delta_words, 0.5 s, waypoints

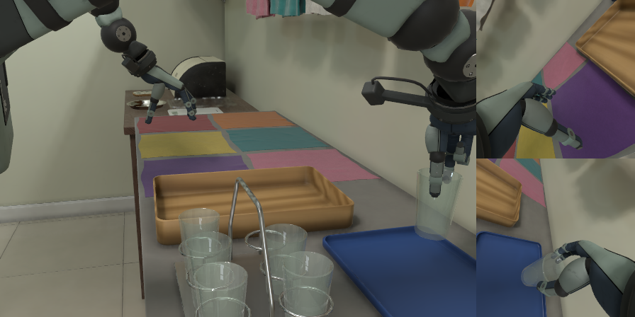R 262 202 556, 1 100 -1, 51 0 86, 47, tips 13 10 104, 20 69 105, 5 70 105, -8 35 48. L -148 204 971, 0 100 0, -91 0 -40, 81, tips 13 10 103, 18 -89 104, 3 -89 105, -11 -90 102. Base. Camera 342, 0 29 96, 100 0 0

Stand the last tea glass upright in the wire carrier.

R left 63 up 22 away 9 ccw 20 close 15t501515498i499493499m500492499r500501499 L right 0 tipaway 0 B500500500
